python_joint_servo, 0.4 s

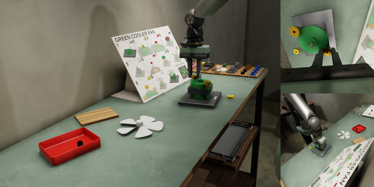R joints 48 29 34 106 -20 51 -97, 499 -179 95, 0 0 -100, 100 5 0, 23. Torso joints 508. Base. Camera 79 846 404, 53 -78 -33, -84 -54 -7
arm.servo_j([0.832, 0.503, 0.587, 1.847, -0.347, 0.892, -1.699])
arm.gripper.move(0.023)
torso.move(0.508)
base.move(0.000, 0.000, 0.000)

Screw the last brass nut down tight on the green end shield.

arm.servo_j([0.665, 0.464, 0.370, 1.845, -0.214, 0.867, -0.926])
arm.gripper.move(0.000)
